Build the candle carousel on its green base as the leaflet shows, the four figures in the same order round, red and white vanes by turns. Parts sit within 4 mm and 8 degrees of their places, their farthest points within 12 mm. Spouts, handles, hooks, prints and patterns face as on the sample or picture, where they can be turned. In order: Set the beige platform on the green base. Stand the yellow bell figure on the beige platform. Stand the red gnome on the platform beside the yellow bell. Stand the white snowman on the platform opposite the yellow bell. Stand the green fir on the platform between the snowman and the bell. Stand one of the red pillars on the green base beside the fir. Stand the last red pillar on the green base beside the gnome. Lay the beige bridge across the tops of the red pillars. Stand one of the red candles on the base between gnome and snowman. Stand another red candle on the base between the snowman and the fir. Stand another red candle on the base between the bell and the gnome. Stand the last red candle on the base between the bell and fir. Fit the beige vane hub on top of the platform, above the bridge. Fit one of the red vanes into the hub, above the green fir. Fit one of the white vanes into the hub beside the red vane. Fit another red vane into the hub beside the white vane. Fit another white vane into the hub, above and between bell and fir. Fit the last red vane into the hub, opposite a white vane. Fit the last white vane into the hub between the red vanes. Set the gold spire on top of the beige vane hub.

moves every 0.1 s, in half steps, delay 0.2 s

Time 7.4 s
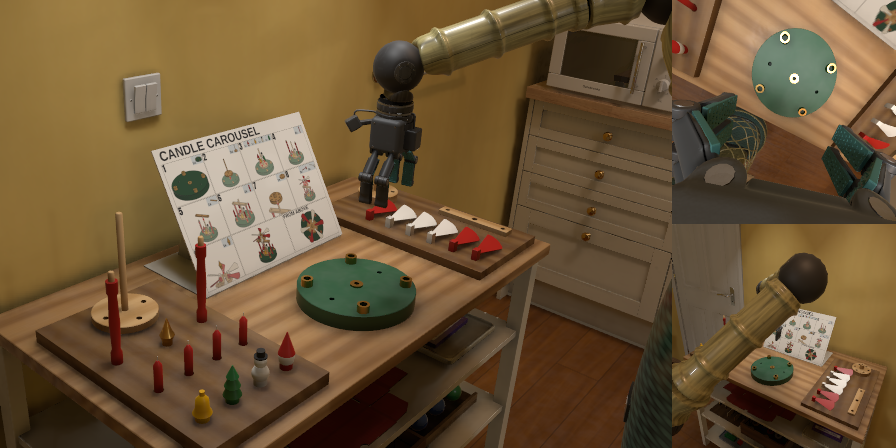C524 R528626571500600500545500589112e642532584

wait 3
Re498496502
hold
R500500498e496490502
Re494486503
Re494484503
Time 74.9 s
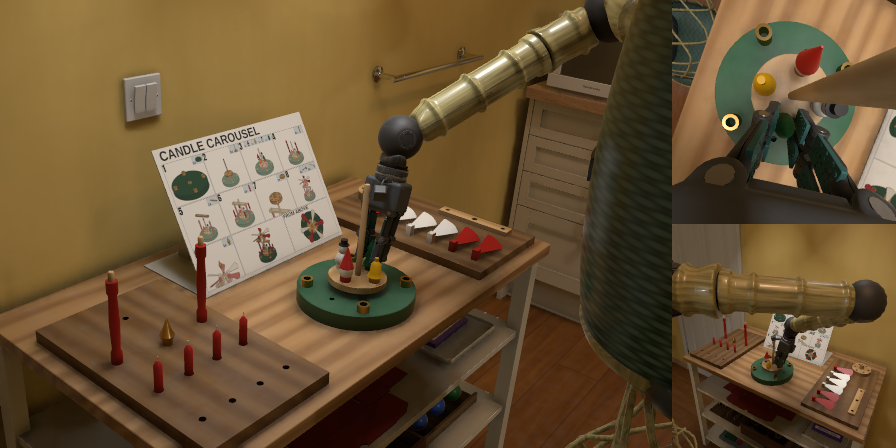C524 R526665590482596477418499557022e636549629

R497498494
R500498496
hold
hold
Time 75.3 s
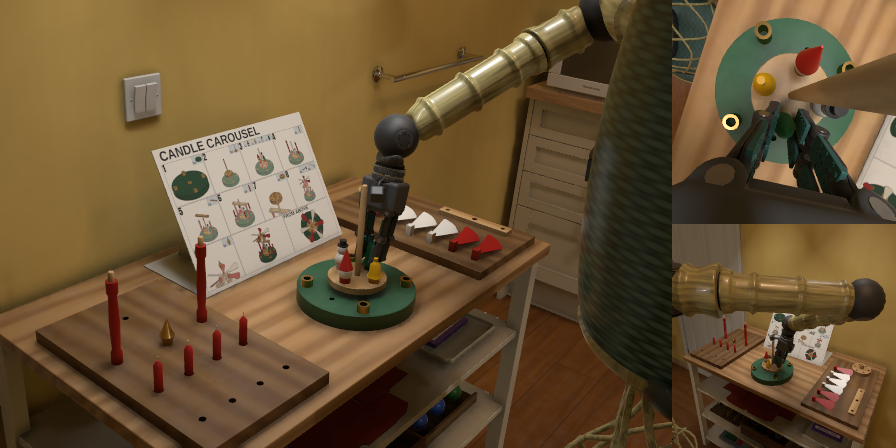C524 R525664589485597480418499557022e633548630

R500500498500500500511
hold
hold
hold
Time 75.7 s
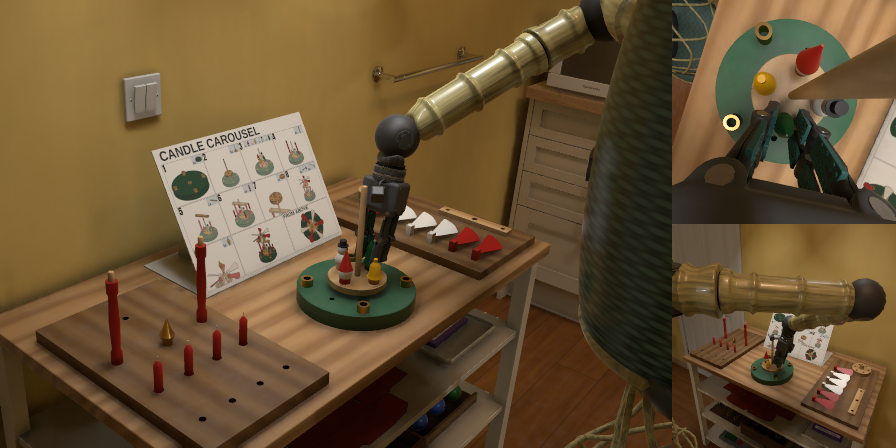C524 R525664589485597480418499557031e634548630

hold
hold
R500484500
R502464504
R512440515502498500500
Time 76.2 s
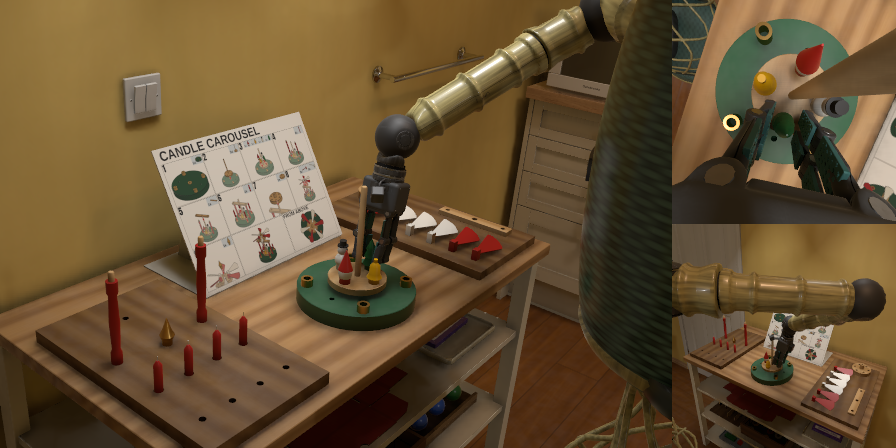C524 R525664589485597480418499557033e634548630

R517426524502496498500
R497428530504494496500
R465442532506492495500
R430460519506492495500e440492502
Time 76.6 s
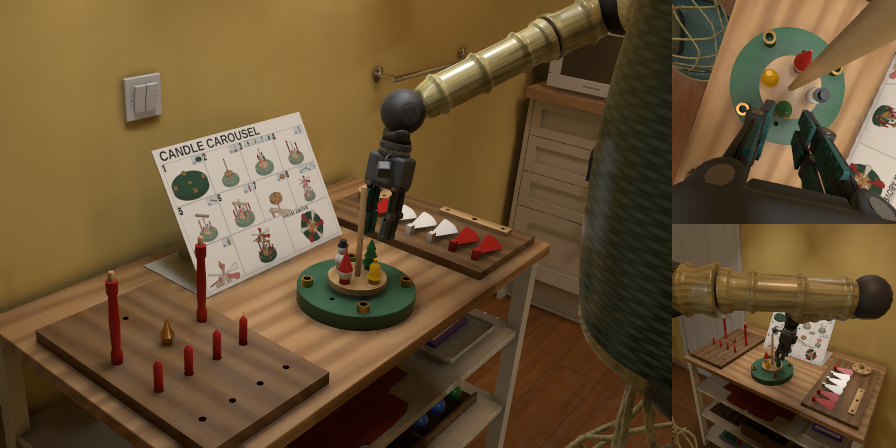C524 R528651593486597481417499556033e641545629

R406474502506492495500
R397480493506492495500
R396478487506492497500
R399482478508492497500
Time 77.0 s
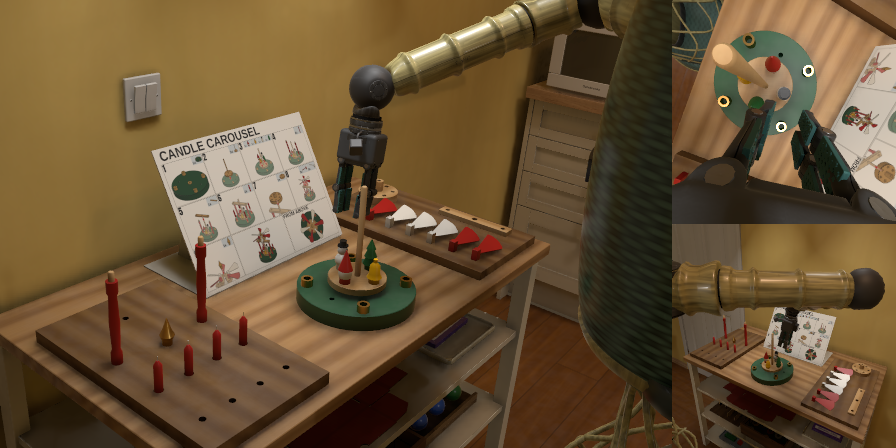C524 R511643596490598484414500550033e629542630

R401482472508494497500
R402480464508494497500
R407480453506492499500
R413480441506492499500e405496472
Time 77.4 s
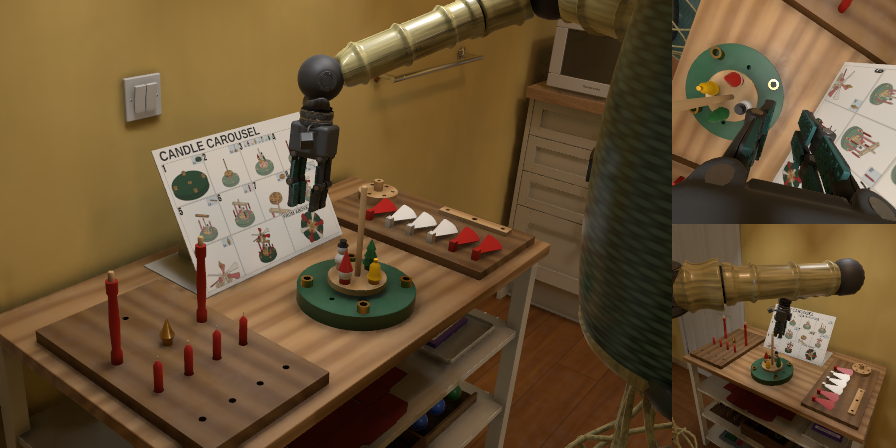C524 R489639592494599488411500546033e604539627

R421480434508492497500e406500467
R428482425508492497500
R434482420506492499500
R441484416506494499500
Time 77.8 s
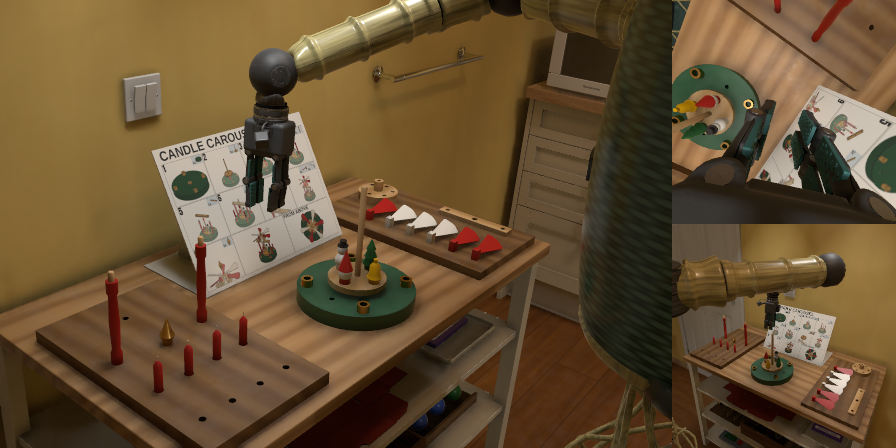C524 R471634579497600493408500540033e582538621

R447484413506494499500
R447486411506492499500
R447490413506492497500e420496448
R454498424506494497500e433504453
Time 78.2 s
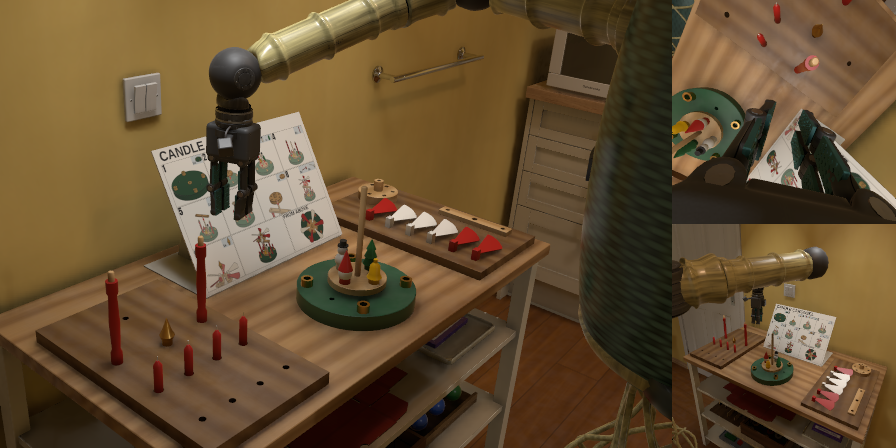C524 R458631561498600497406499535033e563535612

R466508439504494500500
R480514464
R490514485502498500500
R498512496
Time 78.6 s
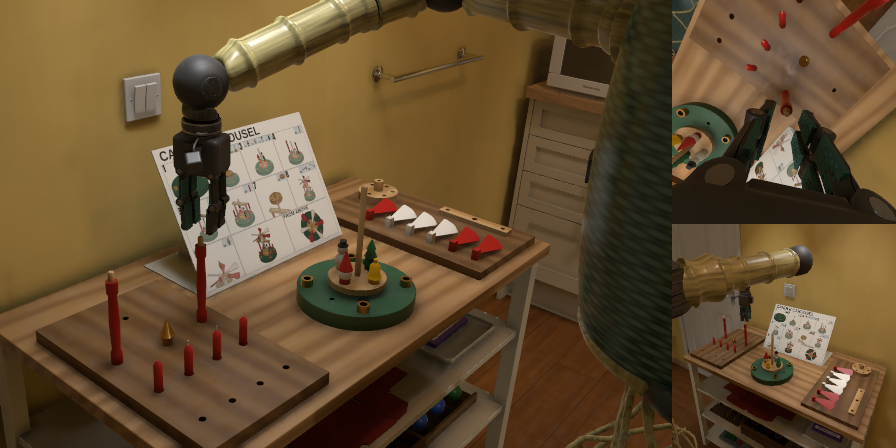C524 R448631546500600500405500530033e549535601

hold
R500500498
hold
R502500502500500502505
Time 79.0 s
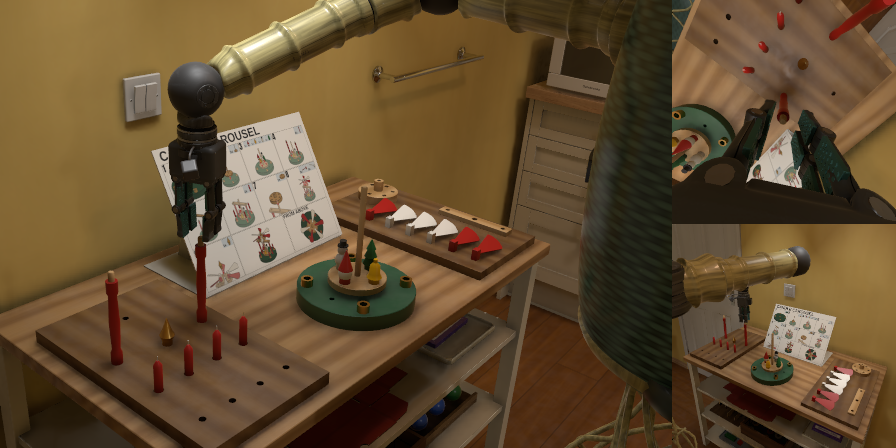C524 R448634545500600501405500530033e546536599

R502514502
R502530500
R500546500498500500500
R500552500
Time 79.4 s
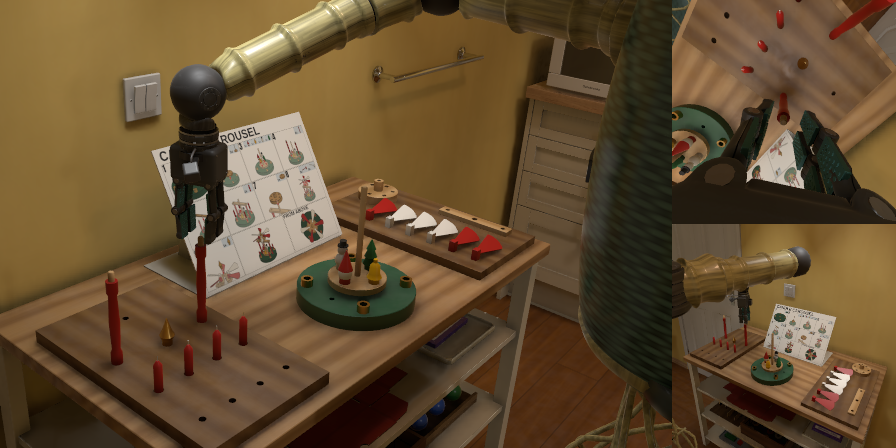C524 R448636545499600501405499530038e546536600

R500542500
R500524498
R502510498
hold
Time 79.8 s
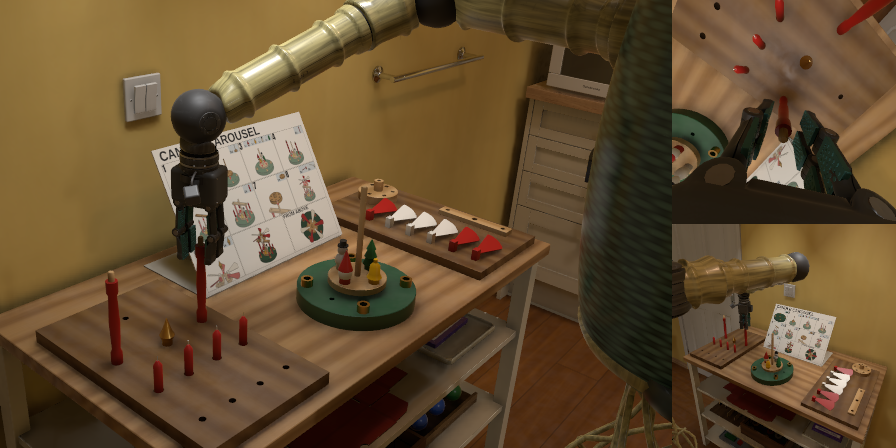C524 R448645545499600500405499530038e545541599

R500500500
hold
R500500498500500500462
hold
hold
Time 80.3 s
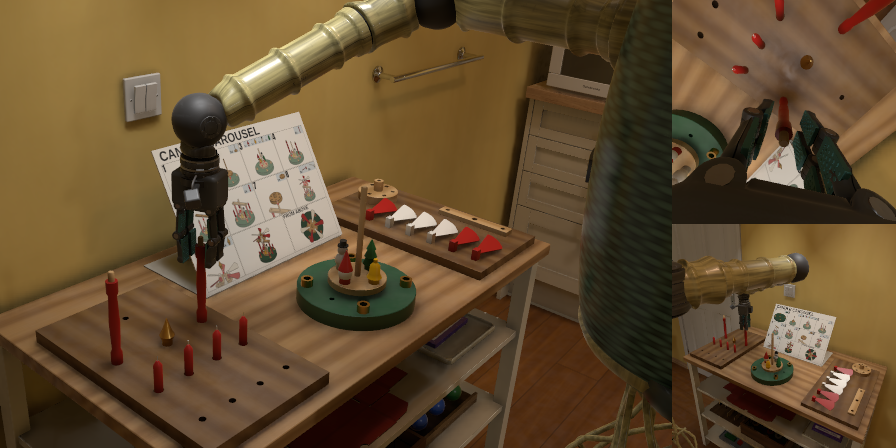C524 R448646545499600500405499530038e545542599

hold
hold
hold
hold
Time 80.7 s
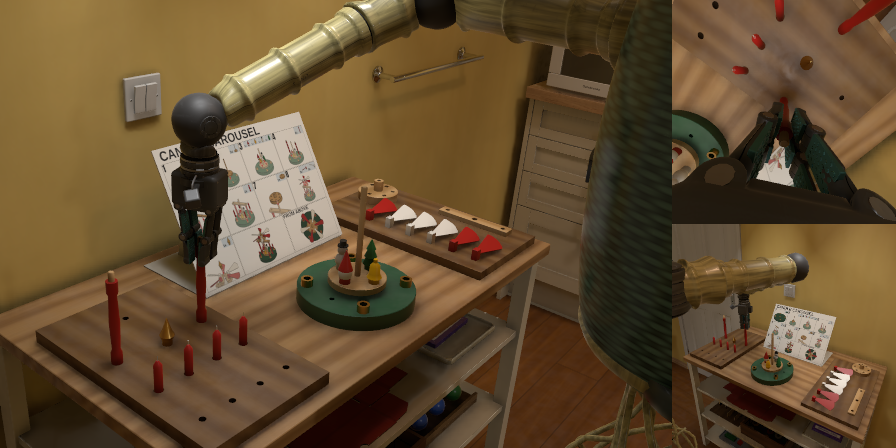C524 R448646545499600500405499530014e545542599

hold
R500486500
R502470502
R507450511500498500500
R517440526
R534446555500496500500e557476542
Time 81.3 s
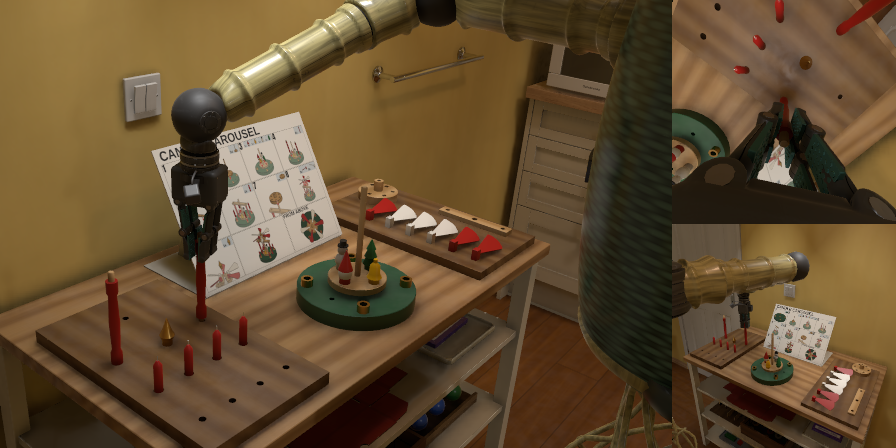C524 R448643545499600500405499530014e546540599

R550464579500492500500
R556476593500492500500
R558482593500492498500
R559486588500492498500
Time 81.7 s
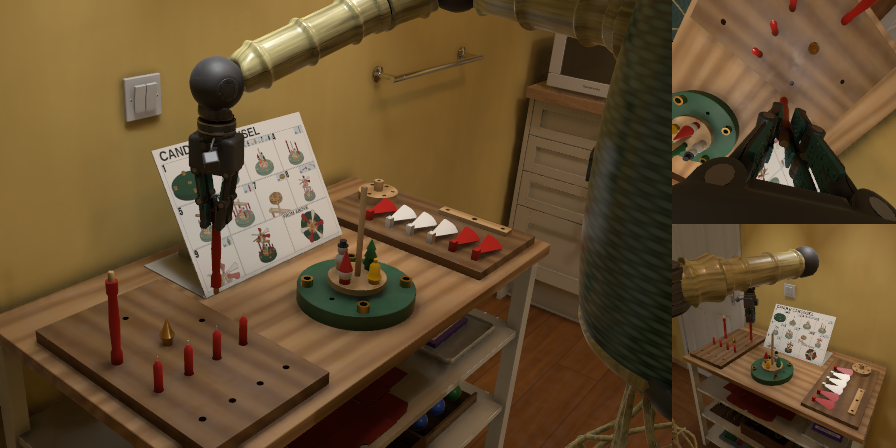C524 R455632556498600501404498526014e557535607

R561486588500492500500
R571484585500492500500e591496541
R580484578500492498500e594502539
R587484567502492498500
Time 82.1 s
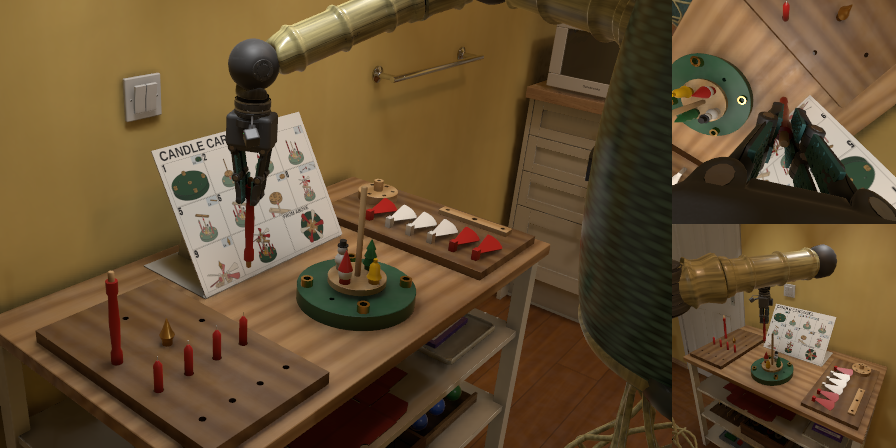C524 R468629576498600500402498520014e575532617

R590484557502492500500
R597484544500492500500
R602484534500492498500
R605484525500492498500
